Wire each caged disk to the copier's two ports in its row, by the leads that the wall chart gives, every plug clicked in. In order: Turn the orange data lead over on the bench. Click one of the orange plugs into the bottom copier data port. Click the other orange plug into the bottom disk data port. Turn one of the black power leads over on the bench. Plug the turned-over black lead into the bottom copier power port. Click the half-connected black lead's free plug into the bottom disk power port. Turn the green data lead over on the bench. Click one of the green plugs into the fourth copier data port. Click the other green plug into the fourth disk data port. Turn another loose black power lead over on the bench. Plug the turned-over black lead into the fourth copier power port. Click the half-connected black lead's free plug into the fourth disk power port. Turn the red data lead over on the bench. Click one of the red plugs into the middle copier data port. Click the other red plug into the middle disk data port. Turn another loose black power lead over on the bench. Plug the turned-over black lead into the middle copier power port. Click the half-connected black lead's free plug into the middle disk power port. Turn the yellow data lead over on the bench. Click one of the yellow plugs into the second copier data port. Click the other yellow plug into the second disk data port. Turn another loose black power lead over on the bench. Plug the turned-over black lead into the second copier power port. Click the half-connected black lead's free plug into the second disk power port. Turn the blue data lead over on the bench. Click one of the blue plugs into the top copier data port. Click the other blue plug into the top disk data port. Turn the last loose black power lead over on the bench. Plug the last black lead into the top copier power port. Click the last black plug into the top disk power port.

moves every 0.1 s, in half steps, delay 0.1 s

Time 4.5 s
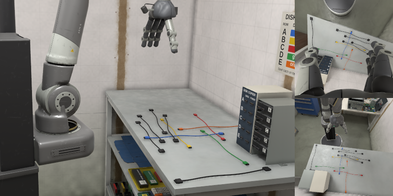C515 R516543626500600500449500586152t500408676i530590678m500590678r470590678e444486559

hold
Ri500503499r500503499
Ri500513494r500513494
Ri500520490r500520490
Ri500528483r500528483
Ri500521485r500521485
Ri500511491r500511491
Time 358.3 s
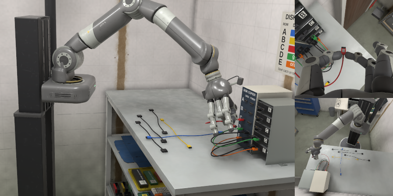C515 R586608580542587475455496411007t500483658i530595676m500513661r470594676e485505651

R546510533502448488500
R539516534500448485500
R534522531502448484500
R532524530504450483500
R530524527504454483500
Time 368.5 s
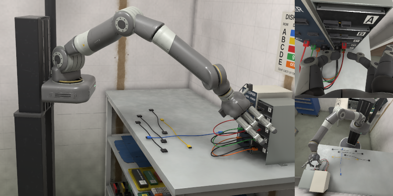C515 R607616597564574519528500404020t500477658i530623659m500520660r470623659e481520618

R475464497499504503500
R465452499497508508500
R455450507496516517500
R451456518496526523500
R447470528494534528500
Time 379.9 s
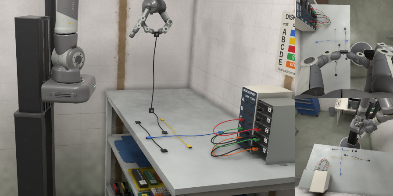C515 R511536677511588455403500477016t500479658i530604673m500518660r470608670e416471664

hold
hold
hold
hold
hold
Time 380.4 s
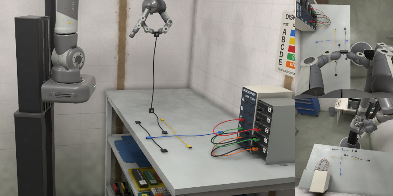C515 R511536677511588455403500477016t500479658i530604673m500518660r470608670e416471664

hold
hold
hold
R501498497
R502498495
R506500487
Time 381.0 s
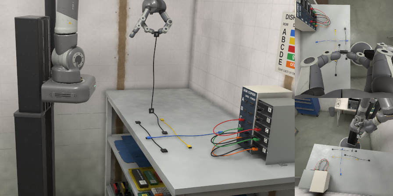C515 R511535677511588454403500477016t500479658i530604673m500518660r470608670e416471664

R510502481500502500500
R511504474
R515504468
R520506458
R522506448500502500500
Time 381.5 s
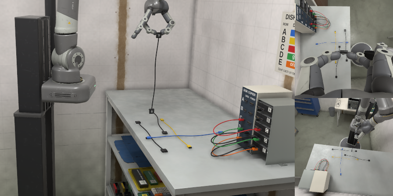C515 R515536670510588454402500478016t500479658i530604673m500518660r470608670e417471664

R527508438
R534510428
R537512416
R541512410499502498500
R543512405
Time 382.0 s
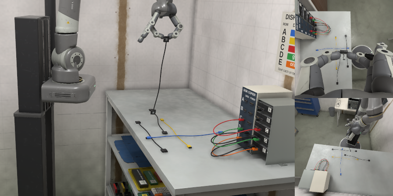C515 R524539650509589454402499480016t500479658i530604673m500518660r470608670e421471667

R545514402
R544514400499500498500
R544514400
R546512400499500498500e566516529
R546512401499502498500
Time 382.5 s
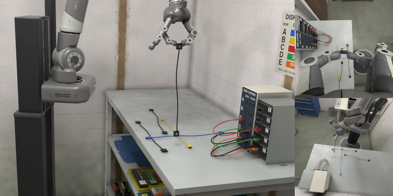C515 R536543623508588454402499481016t500479658i530604673m500518660r470608670e436474675

R545512404
R543512405
R539512411
R537512420499500498500
R531510433
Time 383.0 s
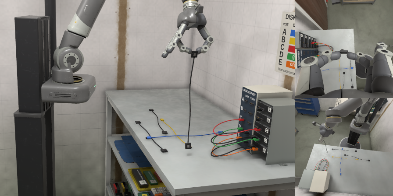C515 R547547599507589454402499482016t500479658i530604673m500518660r470608670e453480675

R527508444
R521506455499500496500
R517504463499502498500
R513504473
R511506480
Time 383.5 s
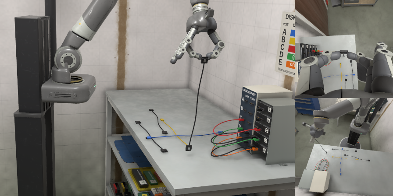C515 R554549583507588454401499484016t500479658i530604673m500518660r470608670e467487669

R504502490499500498500
R501500497
hold
hold
hold
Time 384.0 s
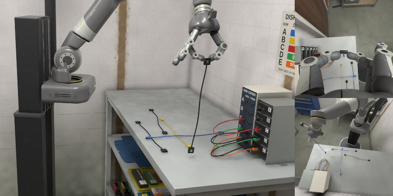C515 R555550581508588454401500484016t500479658i530604673m500518660r470608670e468488668

R494508511
R487520527t500502498i500505496m500496497r500501499
R480528547t500502499i500507495m500496498r500503498
R473534562498502501500i500508494
R469534577494504500500t500502499i500510493m500497499
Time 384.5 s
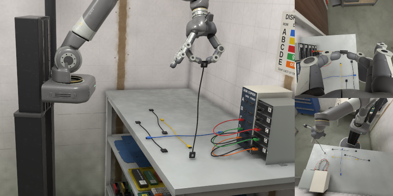C515 R552555589508588454401500484016t500479658i530604673m500518660r470610669e462484674

R471534589489506500500i500510493r500504497
R473536593485510500500i500510493r500504497
R477540593483512500500m500498499r500504497
R484546593483514500500i500506495r500504497
R487552591482514503500i500504497r500504497
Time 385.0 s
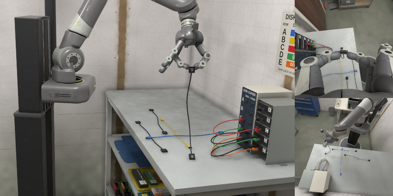C515 R545564610506583444400500490016t500479658i530613667m500518660r470613667e453481686

R492560587482512503500i500504497e519530568
R496568581482512503500e529546583
R500574575482512503500r500501499e539564596
R502574570482512503500e539572592
R501548545488508503500e525548557
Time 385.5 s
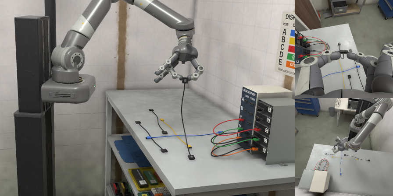C515 R543581634497571430400498502016t500479658i530617664m500518660r470617664e458492708

Re507518519
R499500496
hold
hold
hold
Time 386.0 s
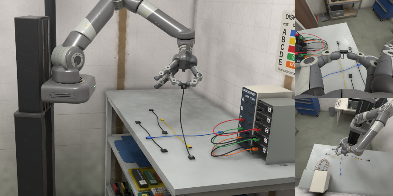C515 R543587639494568427400497506016t500479658i530617664m500518660r470614666e461498715

hold
R503524523496504501500e511534537
R504552548490506502500e521572573
R509568565486508502500e524598587
R510572567484510502500e526612580
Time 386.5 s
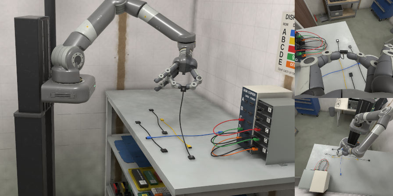C515 R543594646491564424400497509016t500479658i530617664m500518660r470614666e465512728

R510578563484510504500e528620569
R513584564484510504500e526622554
R515586563484510504500e528622538
R514586561484510504500
R515584559484510504500
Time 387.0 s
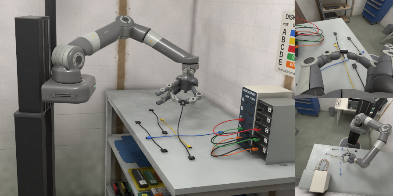C515 R547616664480551416402496520016t500479658i530617664m500518660r470614666e472545741

R514580557485510506500
R516570550487510505500e530606488
R515562548491508504500
R514554544493506503500e513602484
R511544539e504588488
